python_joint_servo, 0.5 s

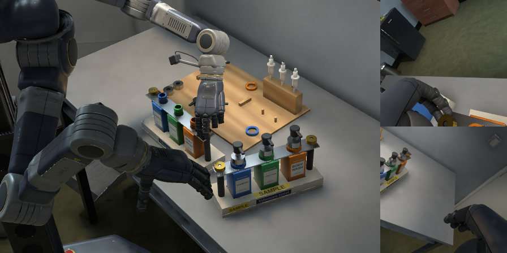R joints 107 57 -40 99 81 -108 -35, 271 -522 384, 0 0 -100, 98 20 0, 96, tips 15 -12 123, 21 106 124, 4 106 125, -13 107 122, -28 104 102. L joints 14 55 -82 70 87 -66 -65, 420 -64 142, 1 1 -100, 36 93 1, 19, tips 15 -30 124, 24 -64 125, 5 -64 125, -10 -42 57, -22 -42 51. Torso joints 703. Base. Camera 212 -1287 1160, 10 77 -63, 98 -19 -7
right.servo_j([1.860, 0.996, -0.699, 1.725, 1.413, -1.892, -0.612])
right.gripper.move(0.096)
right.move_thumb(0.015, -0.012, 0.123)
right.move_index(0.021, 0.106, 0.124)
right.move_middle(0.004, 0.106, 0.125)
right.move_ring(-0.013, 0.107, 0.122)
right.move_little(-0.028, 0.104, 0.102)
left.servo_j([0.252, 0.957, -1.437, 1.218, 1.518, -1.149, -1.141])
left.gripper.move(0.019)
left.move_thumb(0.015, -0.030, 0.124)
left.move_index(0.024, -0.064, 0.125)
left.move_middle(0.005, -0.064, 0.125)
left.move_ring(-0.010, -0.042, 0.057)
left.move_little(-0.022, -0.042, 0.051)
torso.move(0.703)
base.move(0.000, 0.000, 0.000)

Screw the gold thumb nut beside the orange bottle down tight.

right.servo_j([1.862, 0.993, -0.700, 1.730, 1.413, -1.893, -0.611])
left.servo_j([0.087, 1.023, -1.379, 0.985, 1.670, -1.372, -1.567])
left.gripper.move(0.029)
left.move_thumb(0.015, -0.024, 0.124)
left.move_index(0.024, -0.070, 0.125)
left.move_middle(0.005, -0.069, 0.125)
left.move_ring(-0.009, -0.042, 0.057)
left.move_little(-0.022, -0.041, 0.051)
torso.move(0.704)
